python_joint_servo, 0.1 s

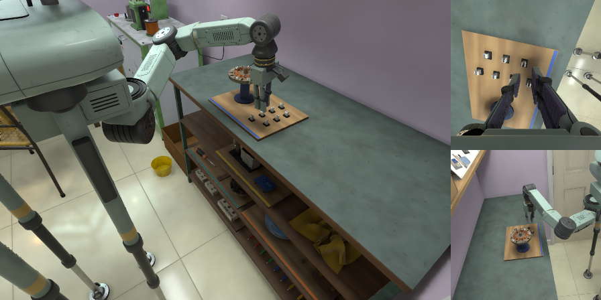R joints -47 105 69 112 73 100 13, 657 -93 104, 11 -2 -99, -99 -13 -11, 22. Torso joints 582. Base. Camera 103 -601 545, 45 59 -67, 80 -60 0
arm.servo_j([-0.817, 1.830, 1.204, 1.961, 1.282, 1.744, 0.225])
arm.gripper.move(0.022)
torso.move(0.582)
base.move(0.000, 0.000, 0.000)

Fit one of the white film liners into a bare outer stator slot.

arm.servo_j([-0.757, 1.811, 1.292, 1.883, 1.273, 1.739, 0.399])
